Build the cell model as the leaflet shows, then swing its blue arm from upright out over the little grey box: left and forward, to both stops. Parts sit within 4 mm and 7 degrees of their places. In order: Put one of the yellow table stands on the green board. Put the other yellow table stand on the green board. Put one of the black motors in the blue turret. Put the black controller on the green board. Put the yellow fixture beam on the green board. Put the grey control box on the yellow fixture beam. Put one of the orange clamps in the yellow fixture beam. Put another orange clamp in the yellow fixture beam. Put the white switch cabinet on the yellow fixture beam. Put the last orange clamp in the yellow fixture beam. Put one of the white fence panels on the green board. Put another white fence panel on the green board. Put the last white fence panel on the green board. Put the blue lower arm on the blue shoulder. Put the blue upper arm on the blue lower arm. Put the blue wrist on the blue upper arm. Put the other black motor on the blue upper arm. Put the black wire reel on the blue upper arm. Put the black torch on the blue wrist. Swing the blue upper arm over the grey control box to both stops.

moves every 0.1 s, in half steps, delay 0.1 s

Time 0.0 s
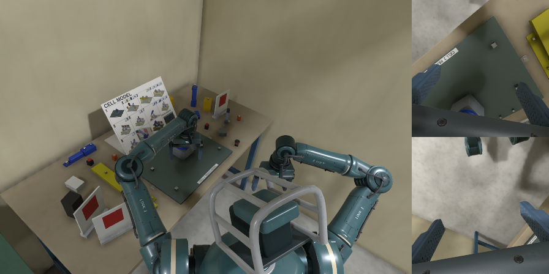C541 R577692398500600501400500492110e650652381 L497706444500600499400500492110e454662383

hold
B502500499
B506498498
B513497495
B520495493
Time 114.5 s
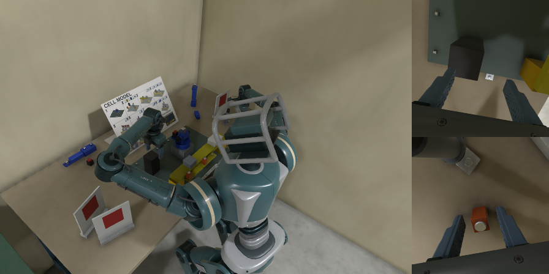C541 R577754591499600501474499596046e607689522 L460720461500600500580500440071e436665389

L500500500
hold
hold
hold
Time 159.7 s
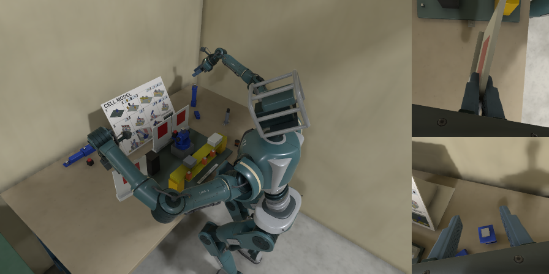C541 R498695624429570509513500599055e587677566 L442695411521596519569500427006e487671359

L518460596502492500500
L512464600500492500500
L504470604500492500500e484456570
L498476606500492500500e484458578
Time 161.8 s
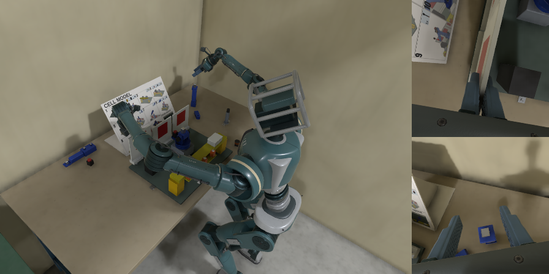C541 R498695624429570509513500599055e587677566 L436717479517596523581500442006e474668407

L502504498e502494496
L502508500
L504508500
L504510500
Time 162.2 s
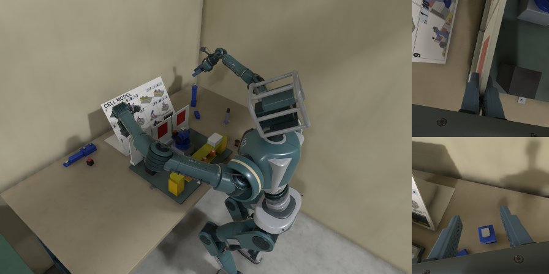C541 R498695623429570509513500599055e587677566 L436718479517596524581500442006e474668406

L500508500
L500508500
L500510500
L500510500
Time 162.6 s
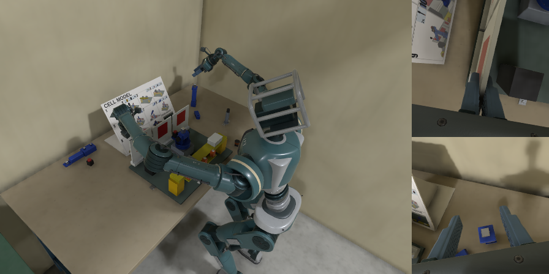C541 R498695624429570509513500599055e587677567 L437720479517596523581500442006e473668406

L500510500
L500510500
L500512500
L500512500
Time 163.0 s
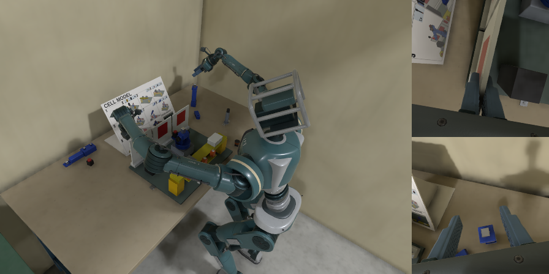C541 R498695624429570509513500599055e587677567 L437723479517596523581500442006e473669406

L500510500
L500508500
hold
L500500500
hold
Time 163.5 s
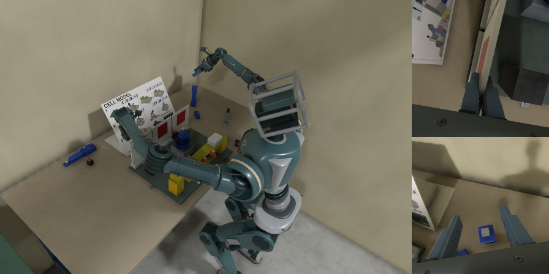C541 R498695624429570509513500599055e587677567 L437724479517596523581500442006e473670406

hold
hold
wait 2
R500504500500500500506 L500500500500500500540
R498526498 L500500500500500500540
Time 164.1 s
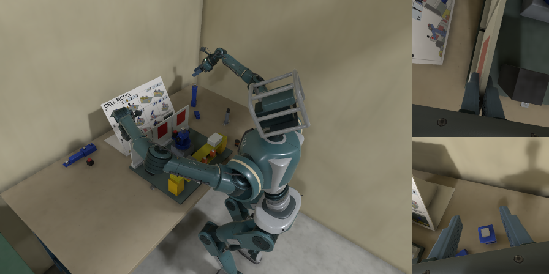C541 R498695624429570509513500599055e587677567 L437724479517596523581500442006e473670405

R494554498 L500500500500500500540
R494582498 L500500500500500500538
R494598496 L500496500
R496596498 L500478500
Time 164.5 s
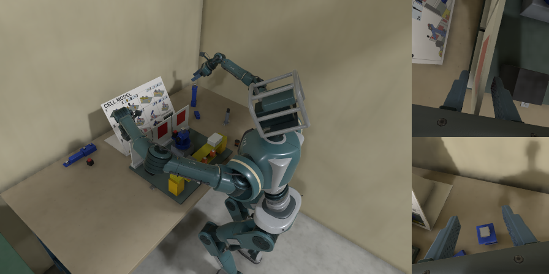C541 R497705623429570509513500599061e590682568 L437724479517596523581500442038e473670405

R498580500 L500456500
R500558500 L500440498498494502500
R502538498 L502436496496484502500
R502518500 L504448484492466504500
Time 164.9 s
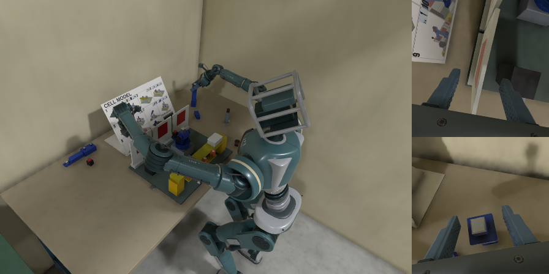C541 R496723623429570509513500599061e593691570 L437716478516596523582500443058e474667406

L507468472490450504500
L507484466488442504500
L507492466486440504500e515470468
R500500500 L509496468486440504500e517468476
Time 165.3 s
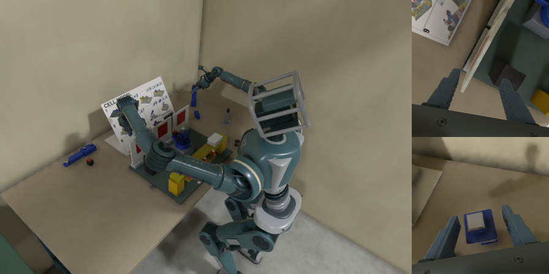C541 R496725623429570509513500599061e593692570 L438708474506598520596499472058e476661400

L511496468486440502500
R500500500 L511498466486440498500
L511500464486438498500
L513500462486438496500e502498484
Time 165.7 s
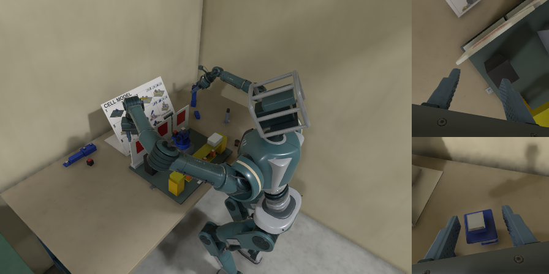C541 R496725623429570509513500599061e593692570 L440707467498599511599500515058e479655396

L515500462488442496500
L513502464490452494500
L513502470492462496500
L508500482494478498500e498506490
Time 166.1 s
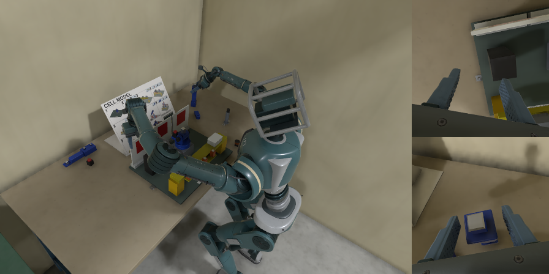C541 R496725623429570509513500599061e593692570 L443707459499600501584500554058e480654392

L504500492498492498500e496506496
Le498504500
hold
R500500500500500500469
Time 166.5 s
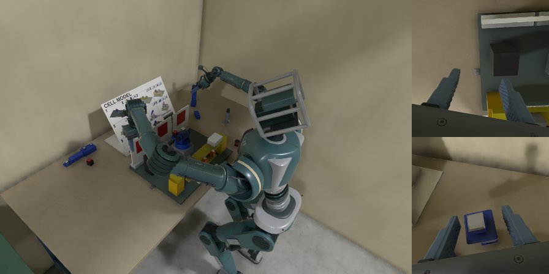C541 R496725623429570509513500599061e593692570 L444707457500600499579500562058e480655391

hold
hold
hold
hold
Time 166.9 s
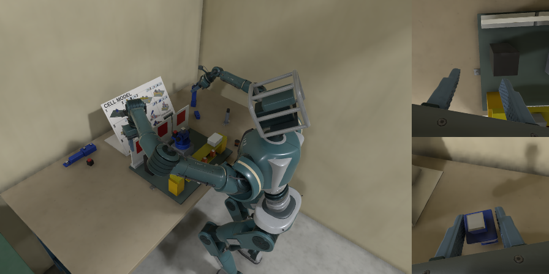C541 R496725623429570509513500599038e593692570 L444707457500600499579500562058e480655391

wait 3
R500496500
R500480498
R502458494
R507436474500502500500
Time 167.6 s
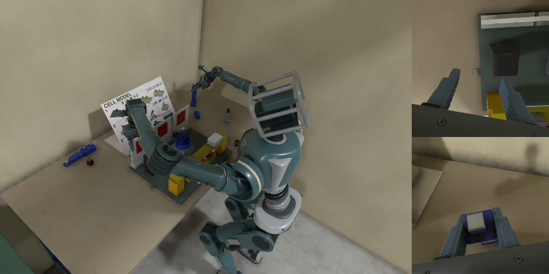C541 R496725623429570509513500599035e593691570 L444707457500600499579500562058e480655391

R509422452500506500500
R514420434500508500500
R516426424498508500500
R516430420498508500500
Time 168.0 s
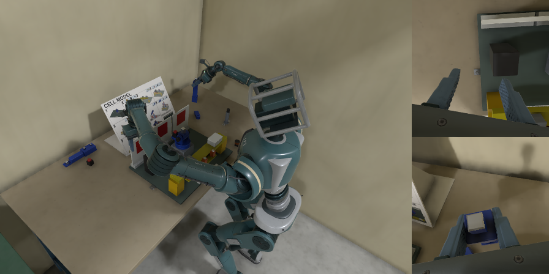C541 R498709614430570512517500599035e602684572 L444707457500600499579500562058e480655391

R516432420500508500500
R516432418500510500500e534460495
R516432418500512500500
R516432418498512500500
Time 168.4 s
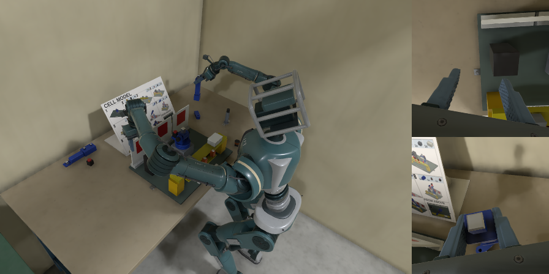C541 R501696600430570516522500598035e611676572 L444707457500600499579500562058e480655391

R514434418498512500500
R510438416500512500500
R506442412500512500500
R502446408500512500500
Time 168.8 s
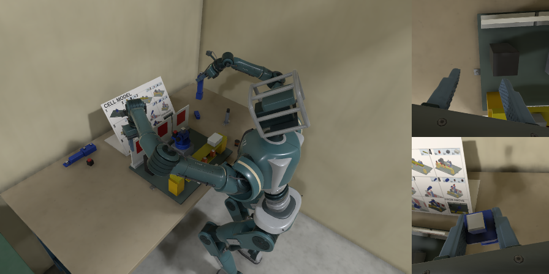C541 R505681580432570523532500595035e613669570 L444707457500600499579500562058e480655391

R498450406498512500500
R492458404500512500500e467450477
R488464402500512500500e461446471
R482472400500512500500e451448467
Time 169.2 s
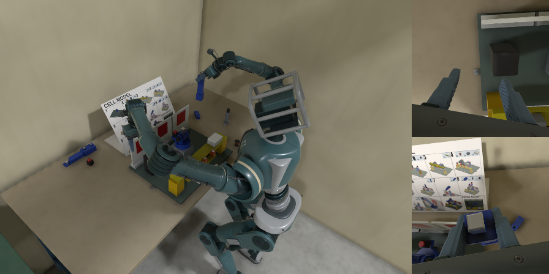C541 R505671560435570529541500591035e608660566 L444707457500600499579500562058e480655391

R476478399498512500500e443452461
R470486399500512500500e437452455
R466492399500510500500
R464496401500510500500
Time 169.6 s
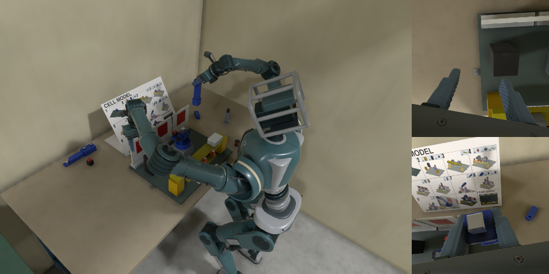C541 R501666542437570534548501588035e597649558 L444708457500600499579500562058e480655391

R462500401498510500500
R462502401500508500500
R462508403500508500500
R468522415500506500500
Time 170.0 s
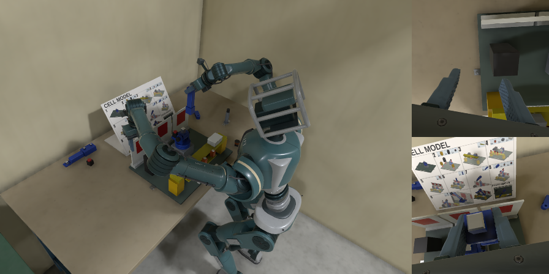C541 R493666518440570539555500584035e582642545 L444707457500600499579500562058e480655391

R474534433500504502500
R485538464e475500475
R496536486
R500522498
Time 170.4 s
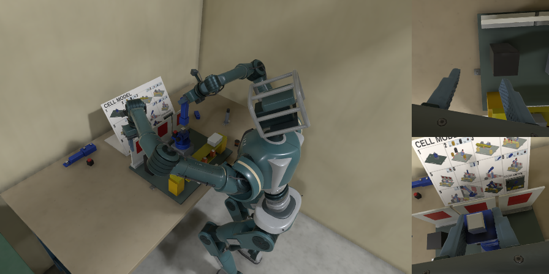C541 R488672504442570541558500581035e572641535 L444707457500600499579500562058e480655391

hold
hold
hold
R500500502500502500500
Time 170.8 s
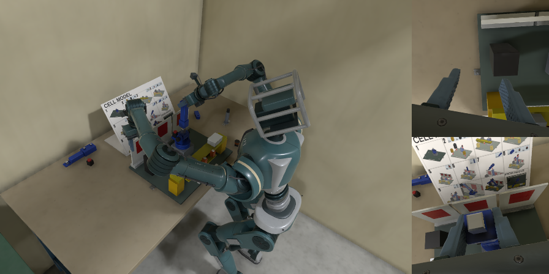C541 R488675503441570541558501582035e572641536 L444707457500600499579500562058e480655391

R500502502500502498500
R498506500500502498500
R498508500
R498510500500502500500
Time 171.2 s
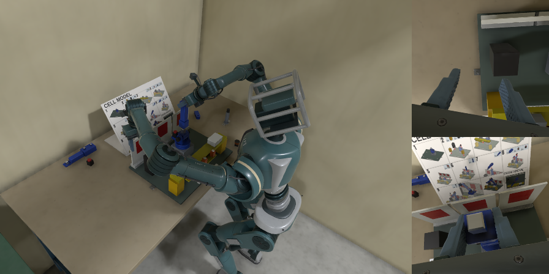C541 R487676504443571541559500581035e571641535 L444707457500600499579500562058e480655391

R498510500
R500510500
R500510500
R500510500
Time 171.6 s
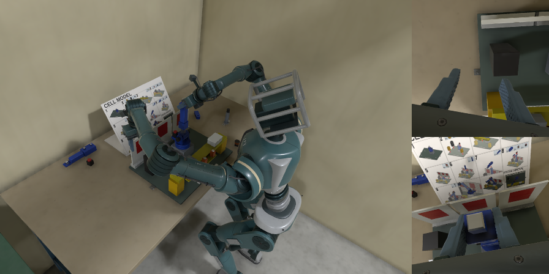C541 R487678504443571542559500581035e571642535 L444707457500600499579500562058e480655391

R500510500
R500510500
R500510500
R500512500
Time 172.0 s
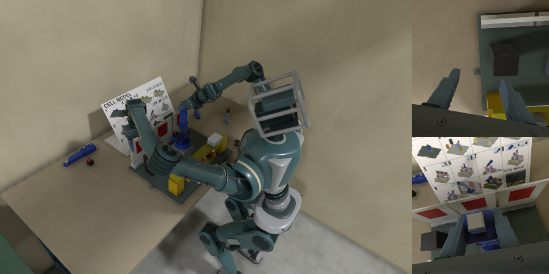C541 R487680504443571542559500580035e570643536 L444707457500600499579500562058e480655391

R500512500
R500510500
R500510500
R502510500
